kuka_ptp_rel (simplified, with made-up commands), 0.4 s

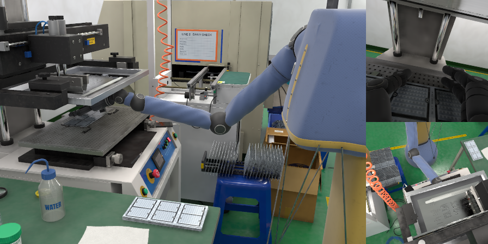R joints 38 11 -12 74 2 -41 99, 1186 -294 890, 94 -8 -34, -4 -99 12, 72, tips 0 -48 177, 15 46 178, -15 46 178. Torso joints 658. Camera 400 1358 1413, 13 -94 -32, -99 -14 1

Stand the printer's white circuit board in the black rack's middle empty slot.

PTP_REL {A1 -0.41, A2 -0.78, A3 2.07, A4 -0.35, A5 -1.86, A6 0.49, A7 1.66}
GRIP(72.0)
